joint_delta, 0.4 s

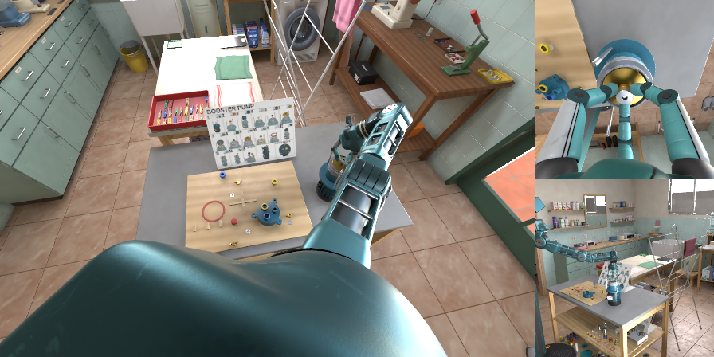R joints 0 61 35 40 -99 89, 651 69 248, 0 0 -100, 12 -99 0, 23, tips 0 -20 153, 16 9 153, -18 11 153. Torso joints 764. Base. Head 34 57. Camera 88 40 866, 45 31 -84, 56 -83 0

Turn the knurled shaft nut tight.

R491374767438609866482t500514494i484491491m516491492 B500500500
